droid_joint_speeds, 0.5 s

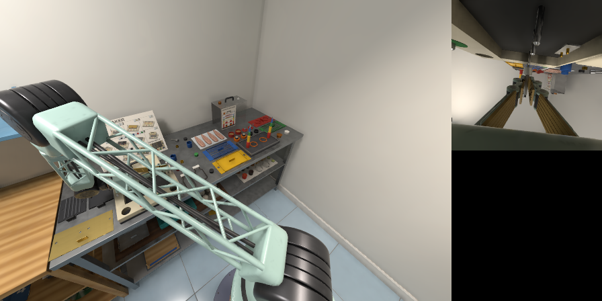R joints -31 63 91 -55 91 -22, 746 108 103, -2 -97 -23, 100 -2 0, 10. Torso joints 154. Base. Camera 50 161 743, 63 -44 -64, -57 -82 0

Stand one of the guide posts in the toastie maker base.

[0.00, 0.01, -0.01, 0.00, 0.00, 0.00, 1.00, 0.000, 0.000, 0.000, 0.000]
